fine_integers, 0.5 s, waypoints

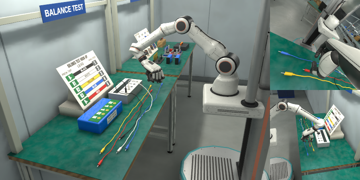R 533 -166 72, -5 3 -100, -96 29 6, 7, tips 25 47 155, 25 87 156, 9 61 105, -14 57 94, -31 55 85. Base. Camera 229 1411 756, 26 -87 -42, -96 -26 -5
53295,-16570,7217,18622,-24990,-826,650,2480,4659,15491,2525,8742,15643,909,6136,10509,-1396,5715,9374,-3058,5501,8497,0,0,0

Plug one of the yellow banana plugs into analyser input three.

58281,-23220,5119,17872,-23505,1937,664,2463,4583,15496,2525,8698,15626,911,6151,10489,-1404,5720,9369,-3029,5500,8511,0,0,1
